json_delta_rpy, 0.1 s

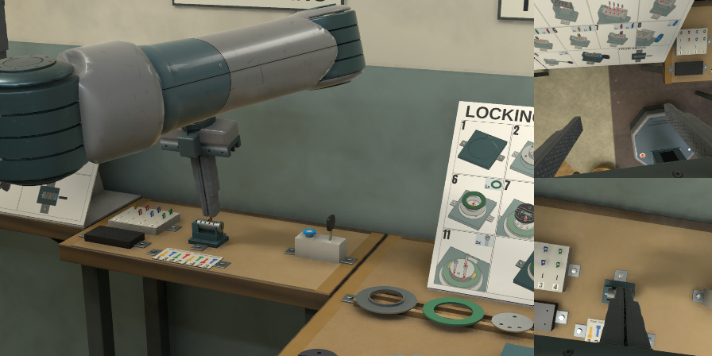R 697 -143 64, 21 -2 -98, -9 -100 0, 1. L 613 272 306, 0 0 -100, 0 -100 0, 128. Camera -634 -754 590, 89 34 -31, 35 -94 -2

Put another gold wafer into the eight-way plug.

{"right": {"position": {"x": -0.1, "y": 0.8, "z": -0.1}}}
